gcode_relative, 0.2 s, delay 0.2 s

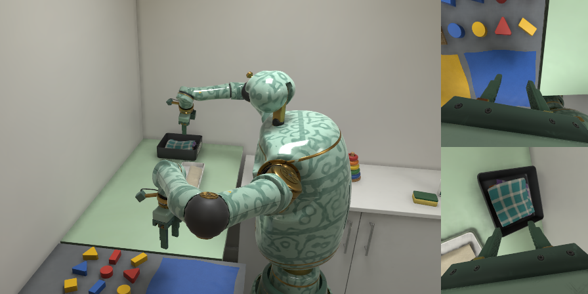R 547 -553 168, 12 -43 -89, -2 -90 43, 56. L 399 267 139, 1 0 -100, -24 -97 0, 52. Base. Camera 128 1188 857, 13 -91 -40, -99 -15 3

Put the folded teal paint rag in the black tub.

T1 G91 G1 X-16.9 Y-1.8 Z-2.2 A1.4 B-6.1 C-0.4 S64.1
T2 G91 G1 X0.5 Y0.1 Z0.0 A-0.1 B-0.1 C0.0 S61.5
